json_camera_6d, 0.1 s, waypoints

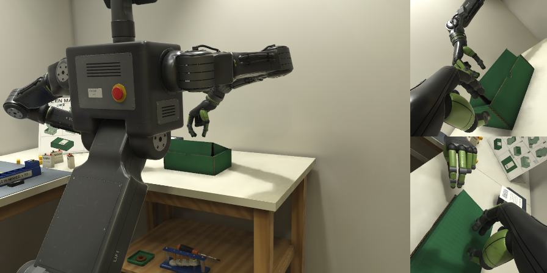R -25 -11 1413, 1 100 7, -87 -2 49, 29, tips 15 25 124, 24 69 125, 6 69 125, -10 41 66, -21 39 59. L -189 35 1390, 67 67 33, -73 68 9, 30, tips 15 -24 125, 24 -69 126, 6 -69 125, -10 -40 66, -21 -39 59. Base. Camera 1184, -3 -98 -18
{"right": {"position": [-0.025, -0.011, 1.413], "rotation": [-0.494, 0.069, -0.867, -0.869, -0.024, 0.494], "gripper": 0.029, "thumb": [0.015, 0.025, 0.124], "index": [0.024, 0.069, 0.125], "middle": [0.006, 0.069, 0.125], "ring": [-0.010, 0.041, 0.066], "little": [-0.021, 0.039, 0.059]}, "left": {"position": [-0.189, 0.035, 1.390], "rotation": [0.165, 0.301, -0.939, -0.725, 0.682, 0.091], "gripper": 0.030, "thumb": [0.015, -0.024, 0.125], "index": [0.024, -0.069, 0.126], "middle": [0.006, -0.069, 0.125], "ring": [-0.010, -0.040, 0.066], "little": [-0.021, -0.039, 0.059]}, "base": [0.000, 0.000, 0.000]}

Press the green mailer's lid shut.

{"right": {"position": [-0.033, -0.008, 1.400], "rotation": [-0.502, 0.058, -0.863, -0.865, -0.027, 0.501], "gripper": 0.029, "thumb": [0.015, 0.024, 0.125], "index": [0.024, 0.069, 0.125], "middle": [0.006, 0.069, 0.125], "ring": [-0.010, 0.041, 0.066], "little": [-0.021, 0.039, 0.059]}, "left": {"position": [-0.203, 0.032, 1.402], "rotation": [0.209, 0.291, -0.934, -0.701, 0.710, 0.065], "gripper": 0.030, "thumb": [0.015, -0.024, 0.125], "index": [0.024, -0.070, 0.126], "middle": [0.006, -0.070, 0.125], "ring": [-0.010, -0.040, 0.066], "little": [-0.021, -0.039, 0.059]}, "base": [-0.001, 0.000, 0.000]}
